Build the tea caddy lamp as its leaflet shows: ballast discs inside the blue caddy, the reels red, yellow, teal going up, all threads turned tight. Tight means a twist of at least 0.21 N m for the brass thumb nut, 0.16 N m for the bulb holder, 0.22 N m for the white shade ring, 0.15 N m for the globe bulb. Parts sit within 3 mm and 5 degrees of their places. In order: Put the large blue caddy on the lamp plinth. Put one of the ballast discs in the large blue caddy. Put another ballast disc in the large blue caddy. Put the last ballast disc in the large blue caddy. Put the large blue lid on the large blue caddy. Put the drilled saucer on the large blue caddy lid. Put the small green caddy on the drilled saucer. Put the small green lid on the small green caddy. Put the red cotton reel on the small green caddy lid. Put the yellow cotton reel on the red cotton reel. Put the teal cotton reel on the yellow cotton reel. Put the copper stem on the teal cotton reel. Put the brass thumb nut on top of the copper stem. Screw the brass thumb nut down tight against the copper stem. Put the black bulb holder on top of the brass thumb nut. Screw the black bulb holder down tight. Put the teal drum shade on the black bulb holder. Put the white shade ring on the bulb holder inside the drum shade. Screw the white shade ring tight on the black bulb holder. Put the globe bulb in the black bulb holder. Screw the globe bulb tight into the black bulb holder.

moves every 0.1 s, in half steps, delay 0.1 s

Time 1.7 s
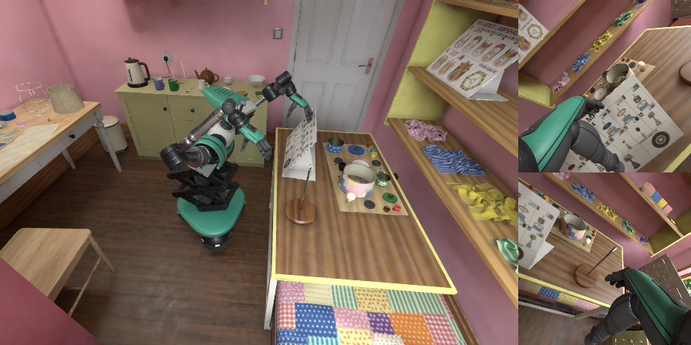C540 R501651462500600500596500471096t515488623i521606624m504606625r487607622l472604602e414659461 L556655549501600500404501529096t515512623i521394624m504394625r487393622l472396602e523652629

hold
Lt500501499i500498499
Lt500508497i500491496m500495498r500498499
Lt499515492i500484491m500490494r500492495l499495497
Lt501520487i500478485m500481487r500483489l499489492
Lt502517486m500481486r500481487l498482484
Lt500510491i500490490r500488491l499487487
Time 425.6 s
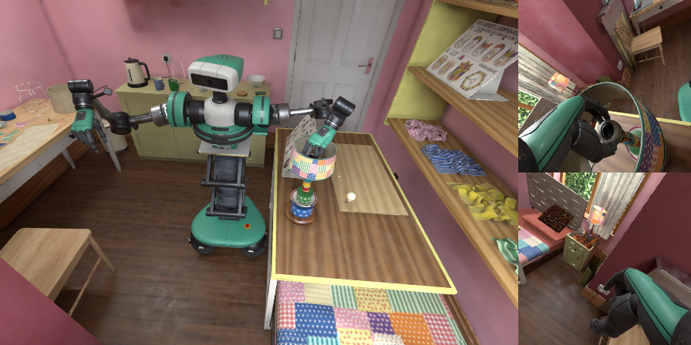C540 R347640451517599500503499400039t515510625i515583626m506544574r490540566l479539559e329658528 L556645449500600500580500560038t515481625i524428625m506429625r490457556l478458551e583633535

L502500504499420498500t500502500i500499500m500499500
L502500504499398498500t501502500i500498500m500498500
L500500504500392500500t501503500i500498500m500498500e467432573
L501500502499390498500i500497500m500498499
L500500500499388498500t500501500m500500499
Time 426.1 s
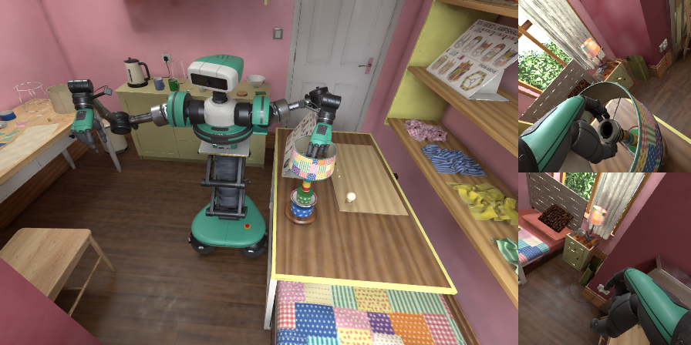C540 R347640451517599500503499400039t515510625i515583626m506544574r490540566l479539559e329658528 L557644449500600501528499596045t515484625i525425626m507423626r490457556l478458551e579623550

L497500499496388497500
L497498499496390497500
L497498499499390498500i500501500e458420457
L498498496499390498500m500501500e474442428
L498500496497390499500e485460410
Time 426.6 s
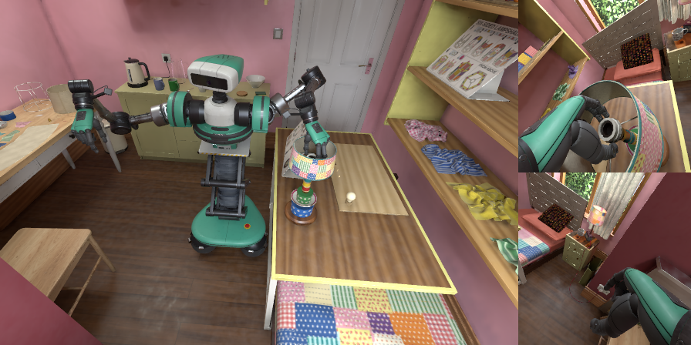C540 R347640451517599500503499400039t515510625i515583626m506544574r490540566l479539559e329658527 L557644450500600501438500579048t515486625i524423626m507422625r490457556l478458551e568601550

L499500498497390499500m500502500
L499500498497390499500e463456404
L497500499499392498500
L497500499500392500500
L499500498500398500500e457478421
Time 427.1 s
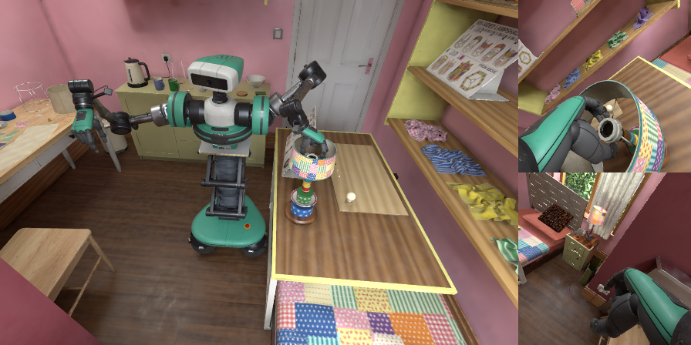C540 R347640451517599500503499400039t515510625i515583626m506544574r490540566l479539559e329658528 L557644449500600500400500496047t515486625i525423626m507423625r490457556l478458551e560590528

L499500498500432500500
L500500500
hold
Li499501500
Lm499503500
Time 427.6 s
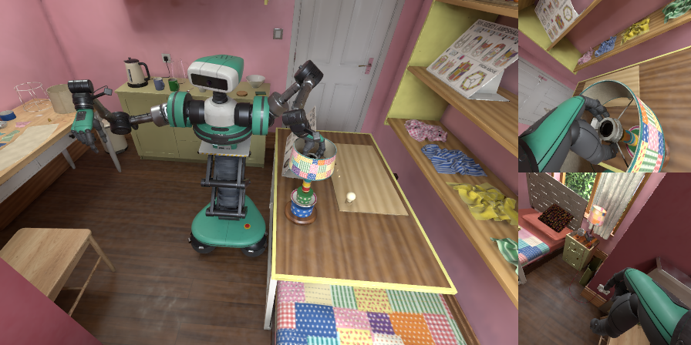C540 R347640451517599500503499400039t515510625i515583626m506544574r490540566l479539559e329658527 L557644449500600500414500449048t515485625i525423626m507423625r490457556l478458551e554587517

Lt500494500m499501500r500503510l501503509
L502500499500504500500t500493500
L503500501498506501500t500495499i499503499m500503499r500502507l501502507
L503498501498508501500t500493498i499506499m500506498r500499500l500499500
L500498500500526500500t501488497i499508499m500508498r500500497l501500497
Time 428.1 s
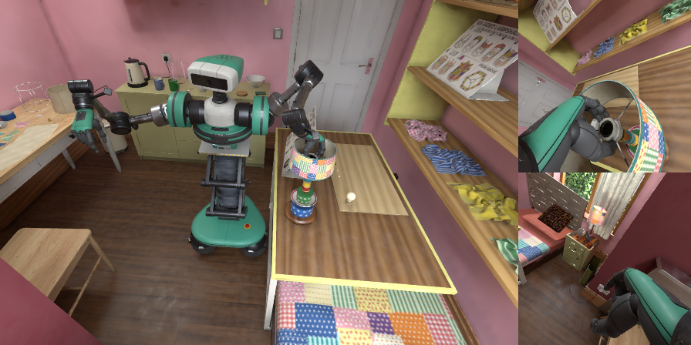C540 R347640451517599500503499400039t515510625i515583626m506544574r490540566l479539559e329658528 L557645449500600500413500451041t515480624i524423625m506423625r490460565l479461559e555588518

L500500500500558500500r500500497l501500497
L498500501500586500500t500487498i500508499m500508499r500500497l501500497
L501500502500602500500t500487498i500509499r500500497
L501500502501608502500l500500498
L501500502501610502500m500508498r500499497l500500498
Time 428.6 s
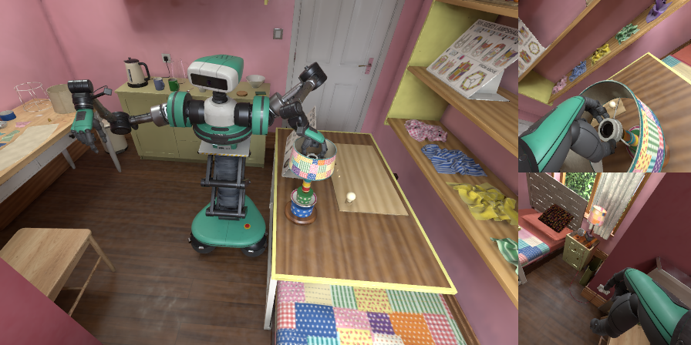C540 R347640451517599500503499400039t515510625i515583626m506544574r490540566l479539559e329658528 L557644449500600500400500502038t516479624i524426625m506426625r490460561l479461555e563593529

L501500502500610500500t500486497l500500498e566606566
L499500503502610499500
L498500501502610499500i499507499m500507498r500499498l500499498e530584559
L498502501502610499500
L501502502501610502500
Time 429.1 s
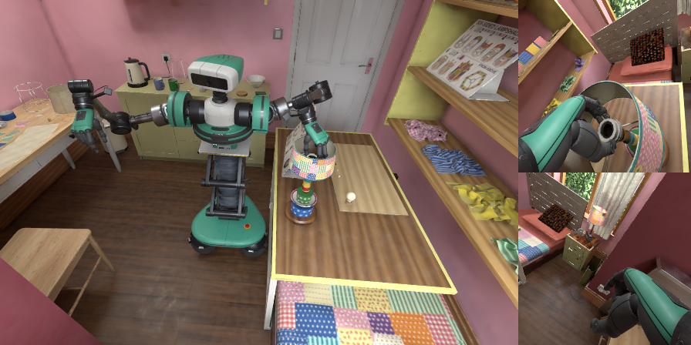C540 R347640451517599500503499400039t515510625i515583626m506544574r490540566l479539559e329658527 L557644449500600500444500583037t515479624i524427625m506426625r490459558l479460553e578617545

L501502502501610502500t501486497r500499499l500499499
L501502502501610502500
L500500500501610502500
L502500499503612501500
L502500499502612499500
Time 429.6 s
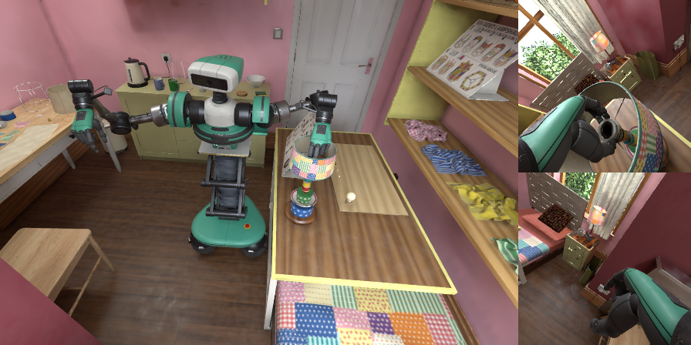C540 R347640451517599500503499400039t515510625i515583626m506544574r490540566l479539559e329658527 L557644449500600499534500594037t515479624i524427626m506426625r490457556l478459551e581630547

L500500500500588500500
L501500502500548500500
L501500502
hold
hold
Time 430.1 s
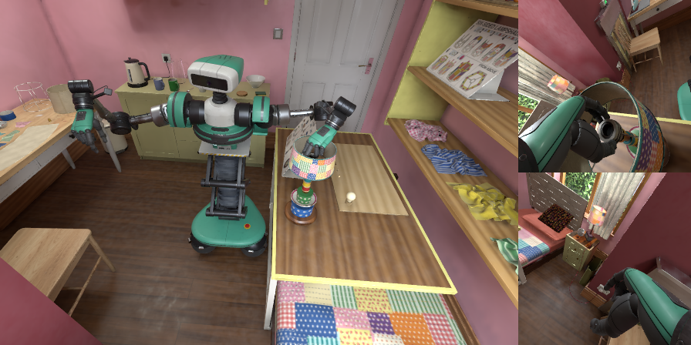C540 R347640451517599500503499400039t515510625i515583626m506544574r490540566l479539559e329658527 L557645449500600499581501558038t516480624i524427625m506427625r490457556l478459551e583636534

L501500502502496499500t501488498i499505499m500504499
L501500502502488499500t500496500i500502500m500502500
L501500502502456499500t500501500i500499500m500499500
L499502503500422500500t500501500i500499500m500499500
L499502503500398500500t501502500i500498500m500498500
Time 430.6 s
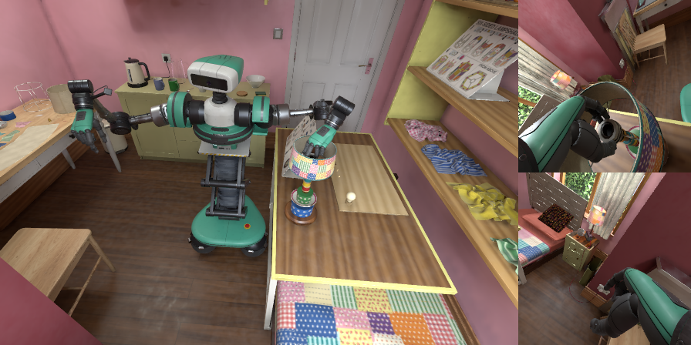C540 R347640451517599500503499400039t515510625i515583626m506544574r490540566l479539559e329658528 L557644449500600500574500567039t515481624i524426626m506426625r490457556l478459551e583635536

L499500503499392498500t501502500i500498500m500498500
L500498500499390498500i500498500
L499498498497390499500e485454522
L499500498497390499500t500501500
L497498499498390496500
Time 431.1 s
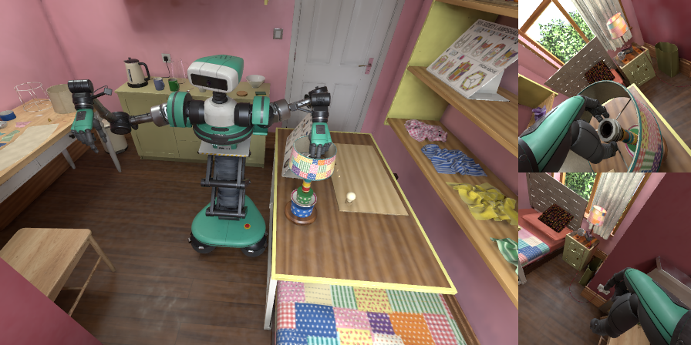C540 R347640451517599500503499400039t515510625i515583626m506544574r490540566l479539559e329658528 L557645449500600501493499600045t516483624i524423626m506423625r490457556l478459551e579624550

L500500500499390498500r500501504l501502502
L499498498499390498500l501502505e478430435
L499498498499390498500r500501504
L496498497499390498500t499500500r500501505
L496500497497390499500r500501505l500500502e433406427
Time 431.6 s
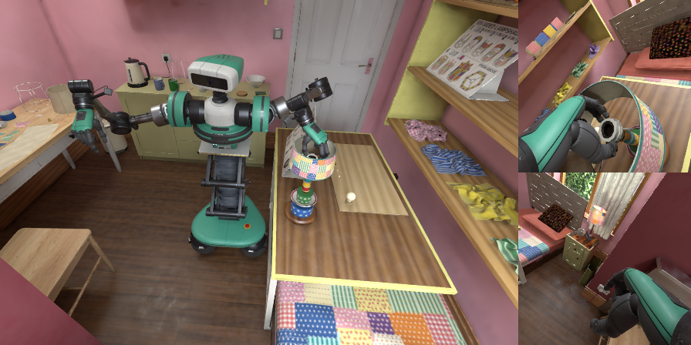C540 R347640451517599500503499400039t515510625i515583626m506544574r490540566l479539559e329658527 L557645449500600500415500552046t516483624i524423626m506423625r490459560l479461555e574608538

L499502498499392498500r500501503
L501500497500392500500r500500502l500500502
L501500497500398500500
L501500497498432501500l500500502
hold
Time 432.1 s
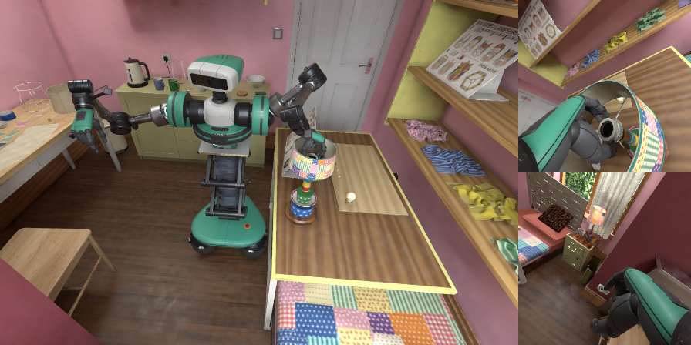C540 R347640451517599500503499400039t515510625i515583626m506544574r490540566l479539559e329658528 L557645449500600500407500462046t515484624i524423626m506423625r490460565l479461558e559591519

L501498502500496500500
hold
hold
L500500500500504500500t500495500i500506500m500505500r500500501
L501500502500506500500
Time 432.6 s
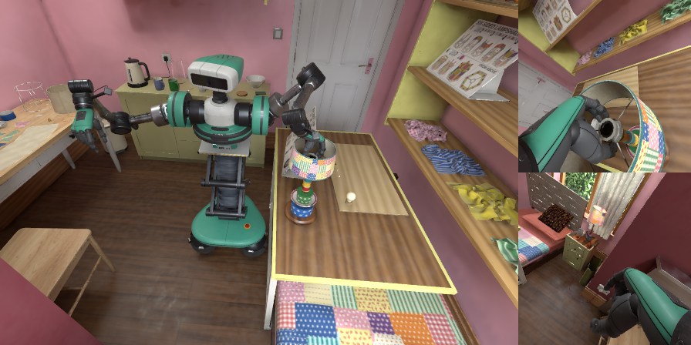C540 R347640451517599500503499400039t515510625i515583626m506544574r490540566l479539559e329658528 L557644449500600500413500451046t515484624i524422626m506423625r490459565l478461559e557590517

L501500502500508500500i500501500m501500500
L500500500500514500500t500496500m500498500
L499500498500542500500t500495499i499505499m500503499r500500499
L500500500501572502500t500490498i499509498m500508498r500500497l501499498
L500500504501596502500t501486497i499511498m500511497
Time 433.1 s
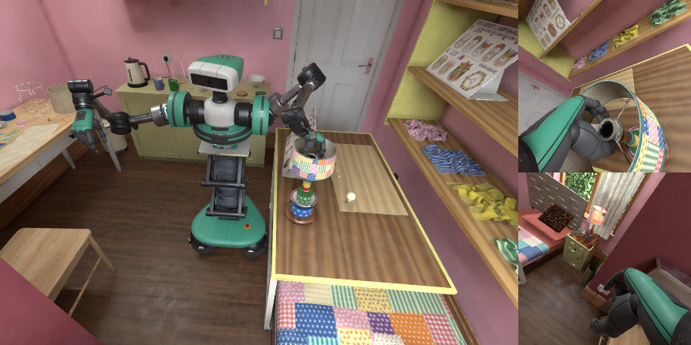C540 R347640451517599500503499400039t515510625i515583626m506544574r490540566l479539559e329658528 L557645449501600500407501464040t515479624i524424626m506423626r490459566l478461559e559591519

L500500504501606502500r500500497l501499497e565564576
L500500504501610502500t500486497r499500497
L499500503501610502500t498485497i499508499m500508498l500500498e567604568
L499500503500610500500r500500497l500500498e550598571
L499500503500612500500e530580570
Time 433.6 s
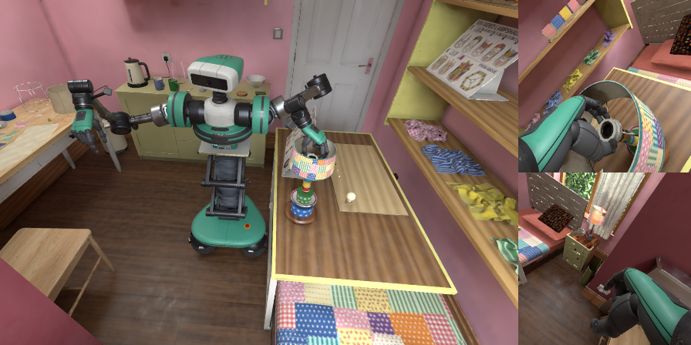C540 R347640451517599500503499400039t515510625i515583626m506544574r490540566l479539559e329658527 L557645449499600501413499549037t517479624i524427625m506426625r490460562l479460556e574608537

L500502504500612500500r500499497l500499498
L501502502501610502500
L501502502501610502500r500499497l500499498
L503502501501610502500
L503502501501612502500
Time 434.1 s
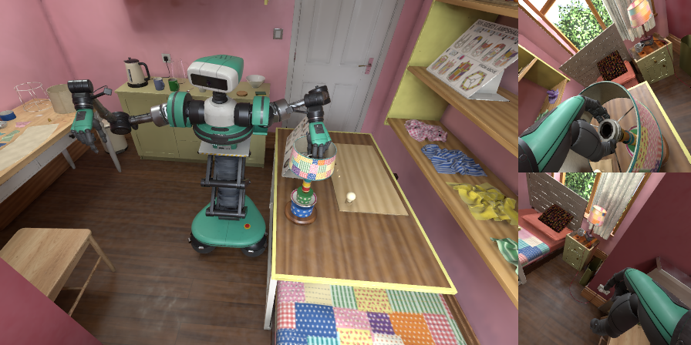C540 R347640451517599500503499400039t515510625i515583626m506544574r490540566l479539559e329658528 L556645449501600500490500599037t515479624i524427625m506426625r490459558l478459553e579625549

L503502501501612502500r499499499l500499499
L504502500501612502500e515532432
L504500498501604502500
L502500499501568502500
hold
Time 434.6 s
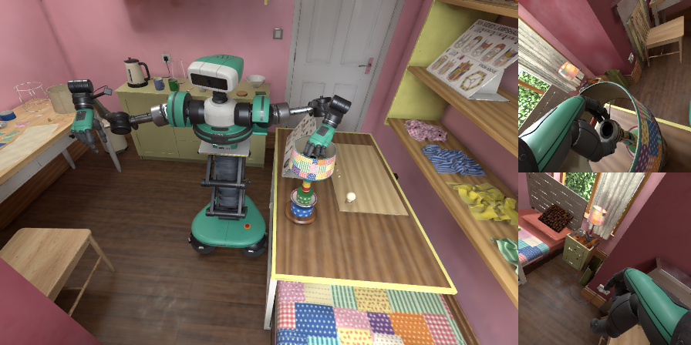C540 R347640451517599500503499400039t515510625i515583626m506544574r490540566l479539559e329658527 L557645449500600499574500567037t516479624i524427625m506426625r490458556l478458551e583634537

L503500501502506499500
hold
Lt498487497i499505499m500506499r500499499
Lt498490498i499504499m500505499
L502502499500498500500t499495499i500502499m500503499
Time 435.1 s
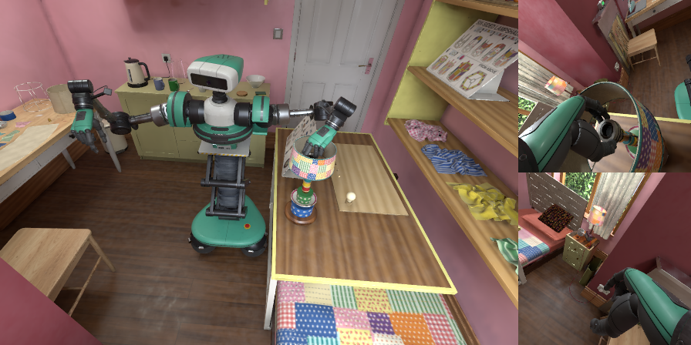C540 R347640451517599500503499400039t515510625i515583626m506544574r490540566l479539559e329658528 L557645449500600500583500556037t516479624i524427625m506426625r490457556l478458551e583636533

L502502499500494500500t501500500i500501500m500501500r500501500
L500502500500472500500t500501500i500499500m500499500
L500500500502438499500t500501500m500499500
L501500502502408499500t500502500i500498500m500498500
L499500503499394498500t500502500i500498500m500498500
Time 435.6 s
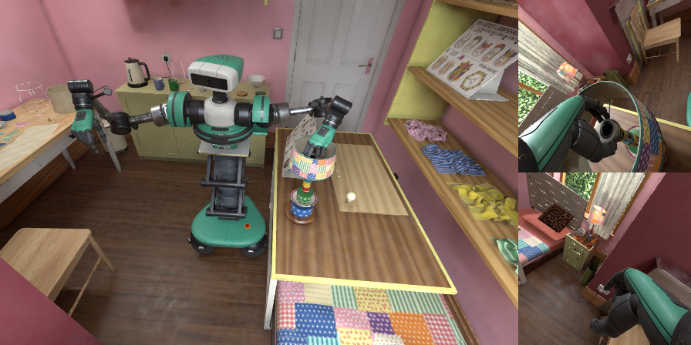C540 R347640451517599500503499400039t515510625i515583626m506544574r490540566l479539559e329658527 L557645449500600501564499577041t516481624i524425625m506424625r490458556l478458551e583633538

L498500501497390499500t500503500i500498500m500497500
L497498499497390499500t500502500i500498500
L497498499497390499500i499499500
L497500499499392498500m500501500r500502502l501502502
L499500498499390498500r500501506l500501502
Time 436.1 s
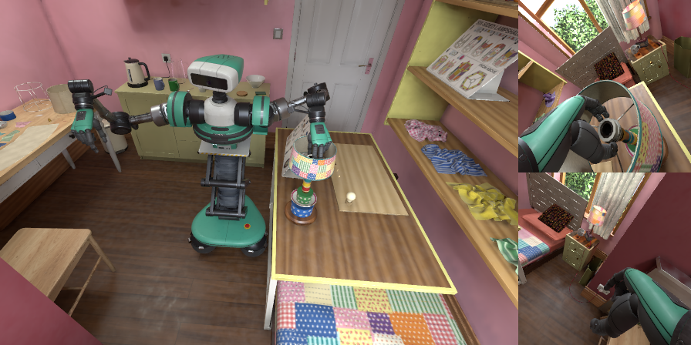C540 R347640451517599500503499400039t515510625i515583626m506544574r490540566l479539559e329658528 L557645449500600500476499597047t515484624i524422625m506421625r490458556l478458551e578621551

L499498498499390498500r500501505l500501504e474424448
L499498498499390498500l500501503
L499498498499390498500r500500502l501503504e444402432
L498500496497390499500r500500502l501502503
L498500496497392499500r500500502l501501504
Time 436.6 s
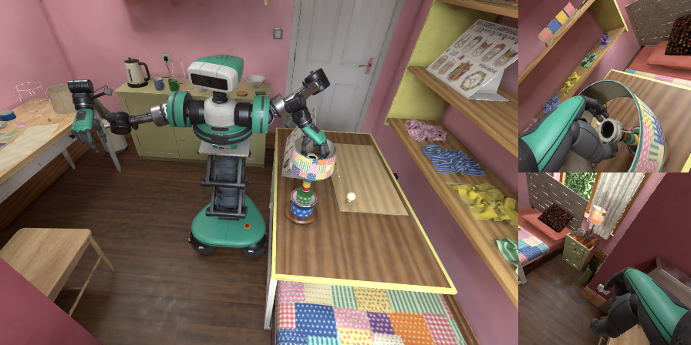C540 R347640451517599500503499400039t515510625i515583626m506544574r490540566l479539559e329658528 L557645449500600500407500536047t516484624i524422625m506422625r490460562l478461556e570601538

L499502498499392498500r500500502l501500502
L501500497500392500500r500500502e449466416
L501500497500414500500r500500502l500499501e472490433
L502500499500454500500
L502500504500486500500
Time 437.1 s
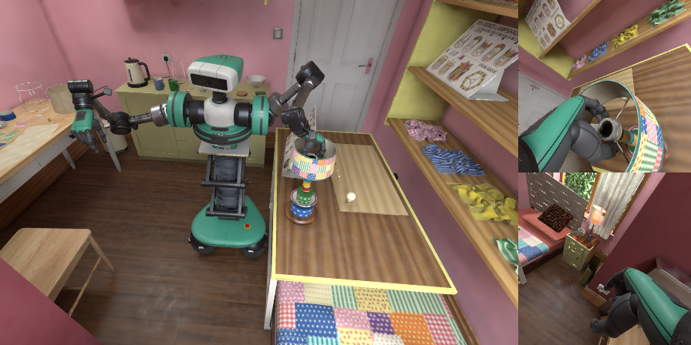C540 R347640451517599500503499400039t515510625i515583626m506544574r490540566l479539559e329658528 L557645449500600500411500455047t516484624i524422625m506422625r490460565l479461559e557589519

hold
hold
hold
hold
L501500497500502500500t499495500i500505500m500505500
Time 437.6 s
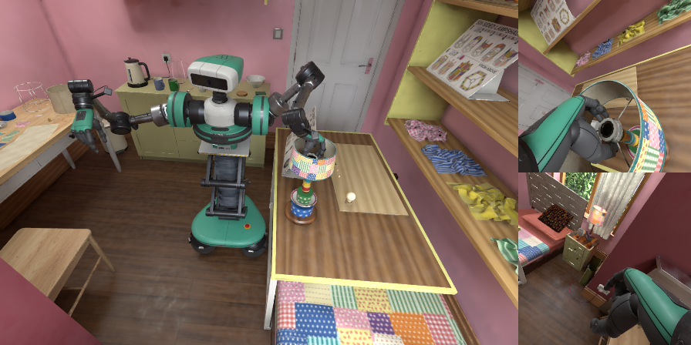C540 R347640451517599500503499400039t515510625i515583626m506544574r490540566l479539559e329658528 L557645449500600500412500453047t516484624i524422625m506422625r490460566l479461560e556589518

L500500500500506500500
L500500500500508500500t500495500i500505500m500505500
L500500500500514500500t500496500i500499500m500500499
L500500500501540502500t500495499i500503499m500503499l500500499
L500500500501572502500t500489498i499506499m500506498r500500497l500500497
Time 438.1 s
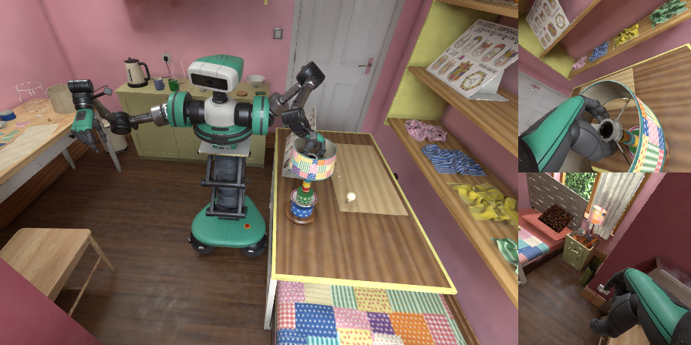C540 R347640451517599500503499400039t515510625i515583626m506544574r490540566l479539559e329658527 L557645449500600500408500460041t515480625i524424626m506425625r490460566l479461560e557589519

L501500502501596502500t500487497i499509498m500508498l501500497
L502500504498606501500t501486497m500508498r500500497
L501500502498610501500t501485497m500508498r500500497l501499498
L501500502500610500500l501500498e565602569
L501500502502610499500m500506498r500500497l500500498
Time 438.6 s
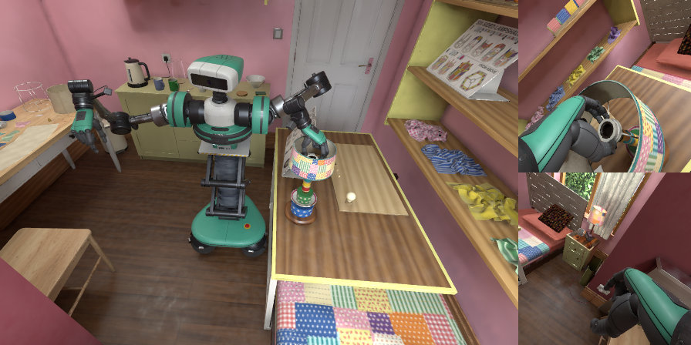C540 R347640451517599500503499400039t515510625i515583626m506544574r490540566l479539559e329658527 L557645449499600500410500543038t516480624i523426625m506427625r490460562l479460556e571603534

L499500503502610499500r500500497l500500498e533586564
L499500503501610502500
L501500502501610502500t499485497r500499497l500499498
L501500502501610502500
L501500502500610500500
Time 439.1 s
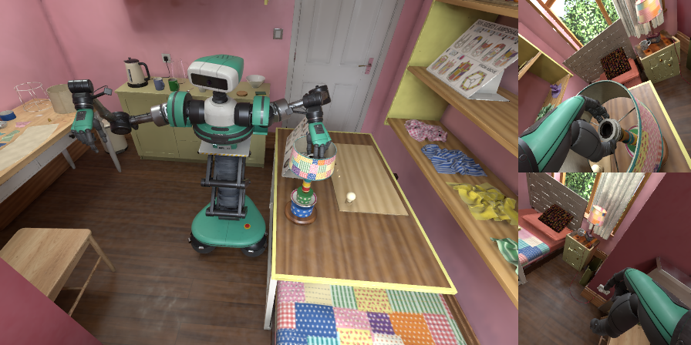C540 R347640451517599500503499400039t515510625i515583626m506544574r490540566l479539559e329658527 L557645449500600500483500598038t515479624i523426625m506426625r490459558l479460553e579623549

L502500499500610500500m500507499r500499499l500499498
L502500499500612500500
L502500499501612502500
L502500499501604502500r499499499
L502500499500568500500
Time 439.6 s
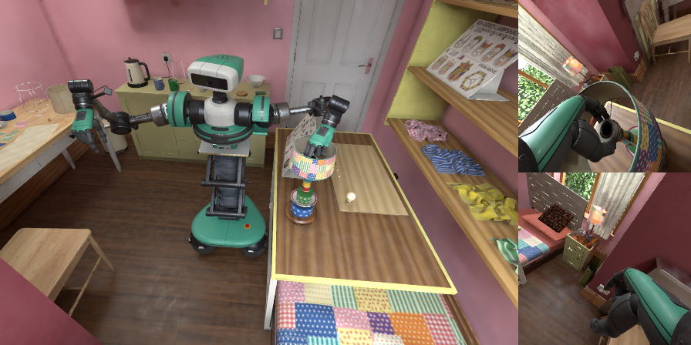C540 R347640451517599500503499400039t515510625i515583626m506544574r490540566l479539559e329658527 L557645449500600500570500571038t515479624i523426625m506426625r490458556l478458551e583633541

L502500499500530500500
hold
hold
Lt499487498i500506500m500505499r500499500
L500500500502498499500t500493499i500503500m500503500
L500500500502494499500t501500500i500500499m500501500r500501500
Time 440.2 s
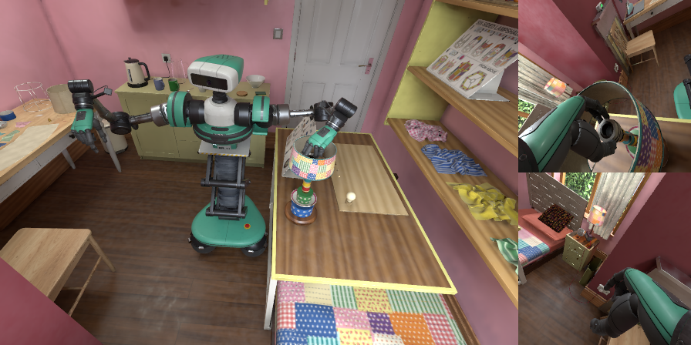C540 R347640451517599500503499400039t515510625i515583626m506544574r490540566l479539559e329658528 L557645449499600500584501555038t515480624i524426625m506426625r490458556l478458551e584636533

L500500500501474497500t500501500i500499500m500499500r500501500
L501500502499438498500t500501500i500498500m500498500
L499500503499408498500t500501500i500497500m500497500
L499500503499394498500t500502500
L498500501499390498500
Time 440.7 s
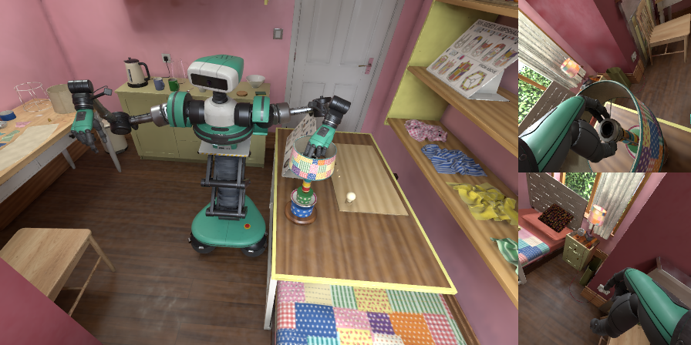C540 R347640451517599500503499400039t515510625i515583626m506544574r490540566l479539559e329658527 L557645449500600501558499581043t515482625i524424625m506424626r490458556l478458551e582632542

L498500501497388499500r500500503l500501503e483458539
L497498499497388499500i500501501
L499498498497390499500r500500503l500501503
L499498498499390498500r500500503l501501504
L499498498499392498500i499500500r500500503l501501504e490448440
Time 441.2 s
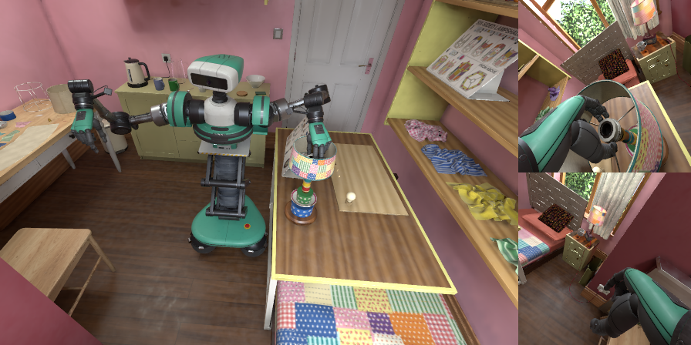C540 R347640451517599500503499400039t515510625i515583626m506544574r490540566l479539559e329658528 L557645449500600501468499595046t515484625i524423626m506423626r490458559l478459554e579621549

L499500498499392498500l501501503
L499500498499392498500i500499500r500500502e457408435
L499500498499392498500r500500502l500500502e430384438
L499500498499392498500r500500502e412384436
L498498496497390499500
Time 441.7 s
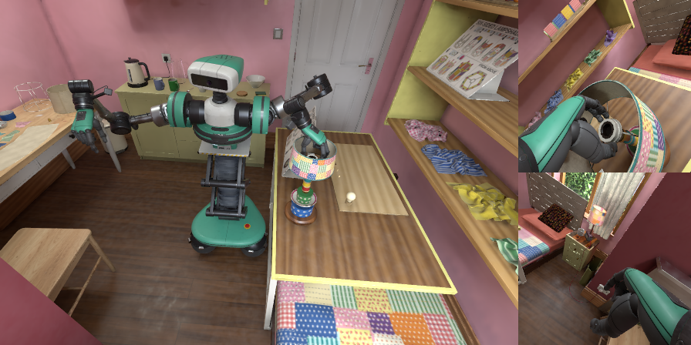C540 R347640451517599500503499400039t515510625i515583626m506544574r490540566l479539559e329658527 L557645449500600500405500530046t515484625i524423626m506423626r490458563l479461558e571602533

L499500498498390501500r500501501e442452420
L501500497500410500500r500501501l501500501
L502502499500450500500
L501500502500484500500r500501501
hold
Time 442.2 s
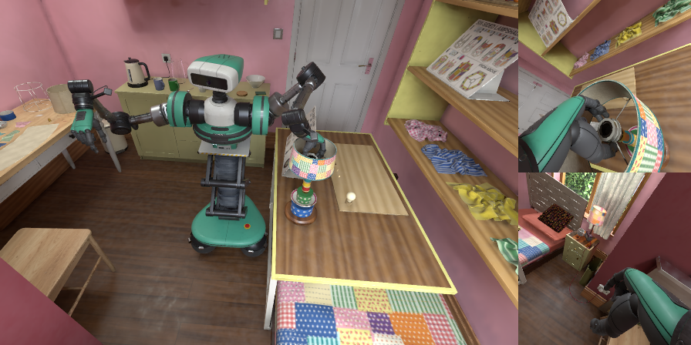C540 R347640451517599500503499400039t515510625i515583626m506544574r490540566l479539559e329658527 L557645448500600500411501454046t515484625i524422626m506422626r490459565l479461559e557589517

L501498502500500500500
Lt500497500i500503500m500503500
L502500499500502500500t500495500i500506500m500506500
L500500500500506500500t500495500
L500500500498508501500t500495500i500500499m500500499
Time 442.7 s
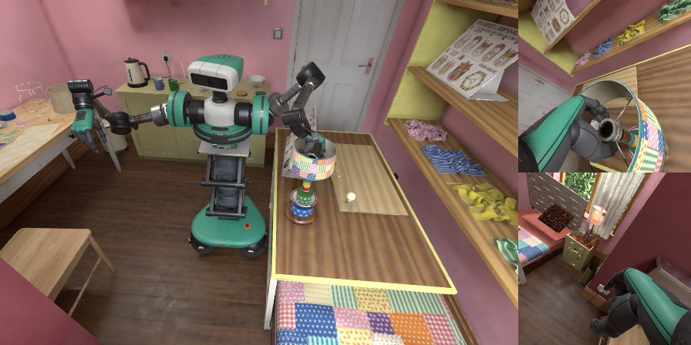C540 R347640451517599500503499400039t515510625i515583626m506544574r490540566l479539559e329658528 L557645449500600500412501453042t515482625i524424626m506424626r490460566l479461560e557589517

L499500498500512500500t500497499i500503499m500502499
L500500500501538502500t500491498i499506499m500505498r500500498l500500498
L500500500501570502500t500486497i499510499m500509498r500500497
L499500503501596502500t501485497m500510498l501500497
L499500503500606500500r500500497
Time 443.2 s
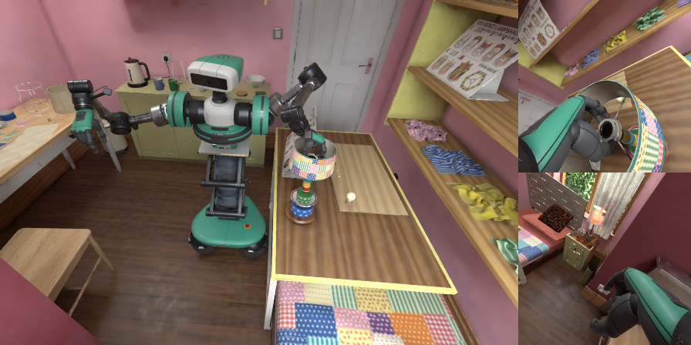C540 R347640451517599500503499400039t515510625i515583626m506544574r490540566l479539559e329658527 L557645449500600500402500478038t515479624i524426625m506425625r490460564l479461558e561592523

L501500502500608500500m500508498r500500497l501500497
L501500502501610502500t500485497e568606570
L501500502501608502500r500500497l500500498
L499500503500606500500r500499497l500500498e533588564
L499502503500606500500
